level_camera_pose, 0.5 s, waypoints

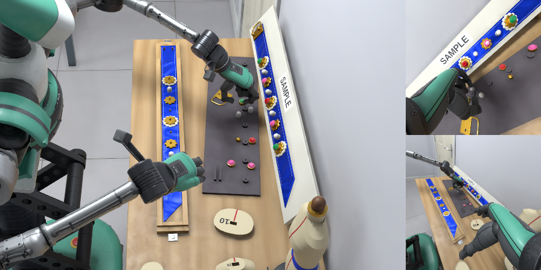R -51 1027 873, -23 91 35, 77 -6 64, 96, tips 15 -12 123, 21 106 124, 4 106 125, -13 107 122, -28 104 102. L 132 1245 1349, -1 100 0, -100 -1 6, 13, tips 18 -27 106, 18 -67 108, 7 -44 74, -10 -40 66, -21 -39 60. Base. Camera 1305, 2 71 70, 100 -2 0
R487757468477591535577494564096t500500500i500500500m500500500r500500500l500500500 L533811587499600500400499506013t500500500i500500500m500500500r500500500l500500500 B500500500

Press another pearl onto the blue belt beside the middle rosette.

L534815588499600500400499507014t499501500i500500501m500499499
